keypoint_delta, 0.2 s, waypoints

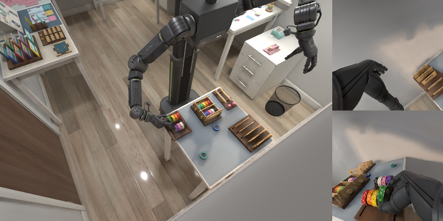R 25 930 529, 76 48 44, 51 0 -86, 23, tips 12 14 104, 13 63 105, 5 38 53, -8 35 47, -18 35 43. L 585 549 599, 0 100 0, -53 0 85, 81, tips 13 10 103, 18 -89 104, 3 -90 105, -11 -90 102, -24 -88 86. Base. Camera 986, 1 84 54, 100 -1 0

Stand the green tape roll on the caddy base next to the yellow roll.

R504509501508499487492499513t501516497i502484497m500500501r499501499l500500500 L500500500500500500500500500 B500500500
